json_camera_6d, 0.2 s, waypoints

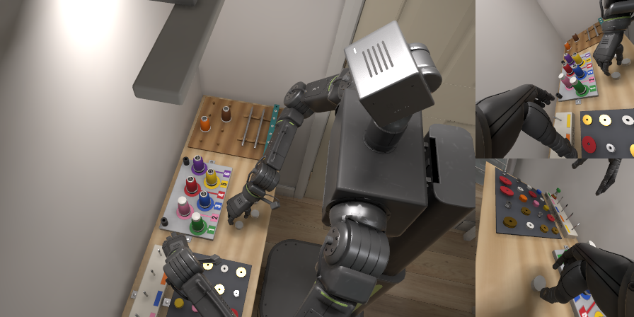R 4 201 1243, 0 55 83, -88 39 -26, 25, tips 13 14 105, 12 65 106, 5 37 62, -8 34 55, -18 33 50. L -145 264 1032, 0 56 83, 39 77 -51, 81, tips 13 10 103, 18 -89 104, 3 -89 105, -11 -90 102, -24 -88 86. Base. Camera 1201, 0 -56 -83
{"right": {"position": [0.004, 0.201, 1.243], "rotation": [0.469, 0.735, -0.491, -0.883, 0.391, -0.258], "gripper": 0.025, "thumb": [0.013, 0.014, 0.105], "index": [0.012, 0.065, 0.106], "middle": [0.005, 0.037, 0.062], "ring": [-0.008, 0.034, 0.055], "little": [-0.018, 0.033, 0.050]}, "left": {"position": [-0.145, 0.264, 1.032], "rotation": [0.922, -0.321, 0.215, 0.386, 0.766, -0.514], "gripper": 0.081, "thumb": [0.013, 0.010, 0.103], "index": [0.018, -0.089, 0.104], "middle": [0.003, -0.089, 0.105], "ring": [-0.011, -0.090, 0.102], "little": [-0.024, -0.088, 0.086]}, "base": [0.000, 0.000, 0.000]}

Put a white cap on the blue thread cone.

{"right": {"position": [0.005, 0.206, 1.252], "rotation": [0.462, 0.738, -0.491, -0.887, 0.387, -0.252], "gripper": 0.025, "thumb": [0.013, 0.014, 0.105], "index": [0.012, 0.066, 0.106], "middle": [0.005, 0.037, 0.062], "ring": [-0.008, 0.034, 0.055], "little": [-0.017, 0.033, 0.049]}, "left": {"position": [-0.146, 0.264, 1.032], "rotation": [0.922, -0.321, 0.217, 0.388, 0.766, -0.512], "gripper": 0.081, "thumb": [0.013, 0.010, 0.103], "index": [0.018, -0.089, 0.104], "middle": [0.003, -0.089, 0.105], "ring": [-0.011, -0.090, 0.102], "little": [-0.024, -0.088, 0.086]}, "base": [0.000, 0.000, 0.000]}
